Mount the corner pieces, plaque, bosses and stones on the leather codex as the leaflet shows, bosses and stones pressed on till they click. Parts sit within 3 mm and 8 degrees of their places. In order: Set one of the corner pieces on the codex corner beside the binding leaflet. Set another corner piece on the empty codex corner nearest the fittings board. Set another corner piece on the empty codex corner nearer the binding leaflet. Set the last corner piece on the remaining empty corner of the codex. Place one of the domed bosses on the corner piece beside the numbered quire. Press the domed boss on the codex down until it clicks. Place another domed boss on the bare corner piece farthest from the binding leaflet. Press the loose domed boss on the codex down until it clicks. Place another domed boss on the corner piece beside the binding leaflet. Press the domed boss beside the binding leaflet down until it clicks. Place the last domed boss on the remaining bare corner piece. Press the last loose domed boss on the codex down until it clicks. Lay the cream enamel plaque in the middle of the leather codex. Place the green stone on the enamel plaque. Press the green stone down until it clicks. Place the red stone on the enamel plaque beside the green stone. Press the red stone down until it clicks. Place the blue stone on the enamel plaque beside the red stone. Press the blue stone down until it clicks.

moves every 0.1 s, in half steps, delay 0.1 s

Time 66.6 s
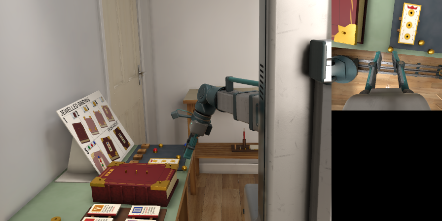C513 R513611551462592506506496600027e543558524

R504524508
R501514503
hold
hold
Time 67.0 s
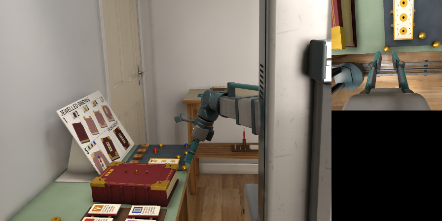C513 R514616554460591507517500599027e545562526

hold
R494512501501500503500
R491524503
R485536504
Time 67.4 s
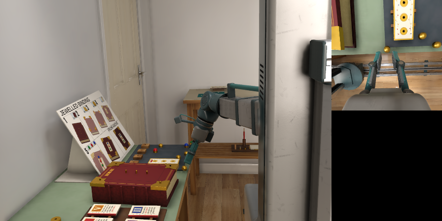C513 R513617554459591507517500599027e545563526

R482540505501500503500
R485534504
R489524502
R494512501
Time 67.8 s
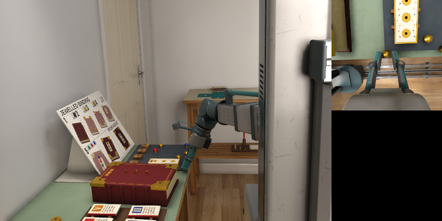C513 R511623555458590507517500599027e543569527

hold
hold
hold
R500500500500500500488
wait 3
